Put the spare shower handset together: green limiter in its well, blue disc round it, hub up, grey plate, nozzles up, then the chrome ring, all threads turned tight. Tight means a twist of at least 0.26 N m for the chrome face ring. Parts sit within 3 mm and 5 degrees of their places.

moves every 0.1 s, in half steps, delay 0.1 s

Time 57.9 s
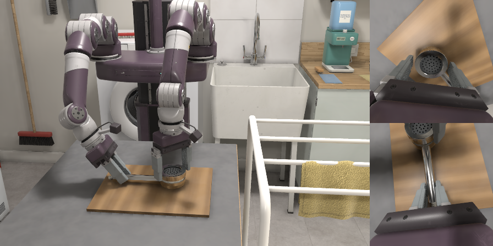C521 R454635491558582495491500400023e420539544 L489629486500600500426500432088e498525538

L501498503500392500500
L501498503500394500500
L501498503500394500500
L501498503500394500500
L501498503501392498500
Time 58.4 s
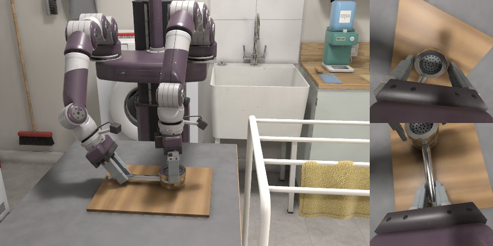C521 R454635491558582495491500400023e420539544 L489629486500600500520500402088e498525538

L499498502501392498500
L499498502498392499500
L501498503498392499500
L501498503500394500500
L499498502500394500500
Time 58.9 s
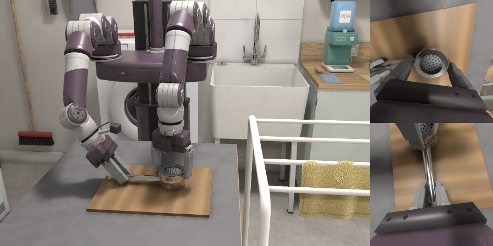C521 R454635491558582495491500400023e420539544 L489630486500600500594500467088e498525538

L499498502500392500500
L501498503500392500500
L501496503498394499500
L501496503498394499500
L501498503500392500500
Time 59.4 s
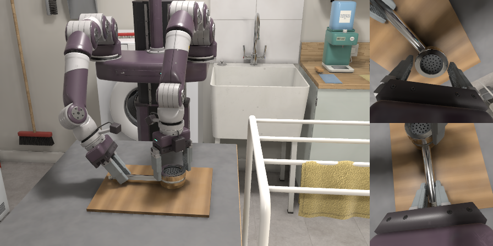C521 R454635491558582495491500400023e420539544 L489629486500600500578500563088e498525538

L501500503500404500500
L499500502500428500500
L499498502500456500500
L501498503500482500500
hold
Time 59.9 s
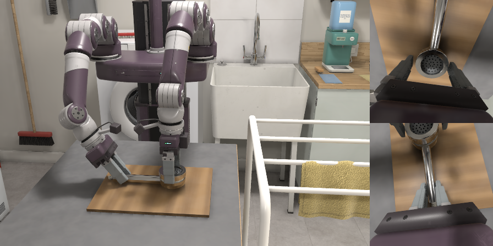C521 R454635491558582495491500400023e420539544 L488630486500600500512500599088e498526538

hold
L501498503500500500479
hold
hold
hold
